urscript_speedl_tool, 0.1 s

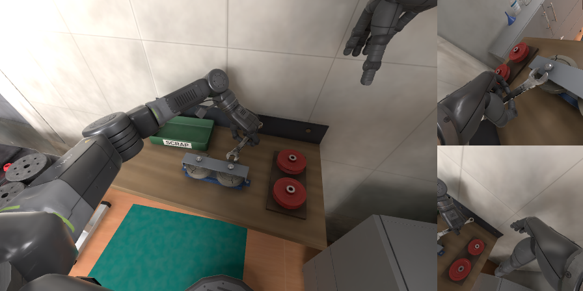R 247 151 341, 0 100 0, 24 0 97, 96, tips 15 -12 123, 21 106 124, 4 106 125, -13 107 122, -28 104 102. L 82 470 446, 12 99 2, -83 9 55, 5, tips 18 -32 107, 19 -60 108, 7 -45 63, -10 -42 55, -22 -42 51. Base. Head 14 46. Camera 1415, -2 73 68, 100 2 0

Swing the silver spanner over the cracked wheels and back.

speedl(in_tool([0.000, 0.000, 0.000, 0.00, 0.00, 0.00]), a=5) # right
rq_move(0) # right
set_thumb([0.000, 0.000, 0.000]) # right
set_index([0.000, 0.000, 0.000]) # right
set_middle([0.000, 0.000, 0.000]) # right
set_ring([0.000, 0.000, 0.000]) # right
set_little([0.000, 0.000, 0.000]) # right
speedl(in_tool([0.000, 0.000, 0.000, 0.00, 0.00, 0.00]), a=5) # left
rq_move(255) # left
set_thumb([0.000, 0.000, 0.000]) # left
set_index([0.000, 0.000, 0.000]) # left
set_middle([0.000, 0.000, 0.000]) # left
set_ring([0.000, 0.000, 0.000]) # left
set_little([0.000, 0.000, 0.000]) # left
set_base([0.000, 0.000, 0.00])
set_head([0.00, 0.00])
